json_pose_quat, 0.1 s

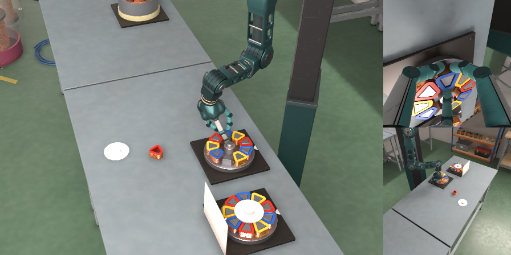R 138 174 55, -44 -6 -90, -89 16 42, 36, tips 0 -14 153, 13 7 152, -43 25 154. Base. Camera -81 1564 1296, 18 -73 -66, -97 -24 0
{"arm": {"position": [0.138, 0.174, 0.055], "rotation": [0.192, 0.636, -0.737, -0.122], "gripper": 0.036, "thumb": [0.000, -0.014, 0.153], "index": [0.013, 0.007, 0.152], "middle": [-0.043, 0.025, 0.154]}, "base": [0.000, 0.000, 0.000]}

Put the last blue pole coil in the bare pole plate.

{"arm": {"position": [0.138, 0.175, 0.053], "rotation": [0.190, 0.636, -0.738, -0.123], "gripper": 0.021, "thumb": [0.000, -0.012, 0.152], "index": [0.009, 0.005, 0.151], "middle": [-0.025, 0.014, 0.151]}}
